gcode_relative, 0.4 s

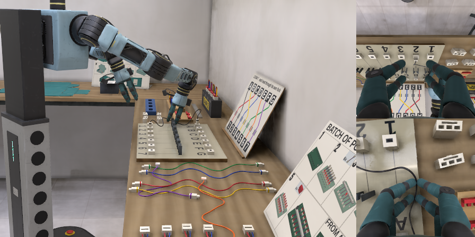R 518 -192 35, -22 22 -95, 69 73 0, 0, tips 19 -6 130, 19 10 130, -19 7 129, -19 -11 129. L 303 -160 161, 32 -26 -91, 63 78 0, 39, tips 18 28 131, 19 -27 131, -19 -28 131, -19 28 131. Base. Camera -783 -1591 509, 67 70 -24, 73 -69 3

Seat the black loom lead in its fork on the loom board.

T1 G91 G1 X0.8 Y-0.1 Z5.5 A0.0 B0.0 C0.0 S0.0
T1 M100 (ring) 0.0 6.0 -1.7
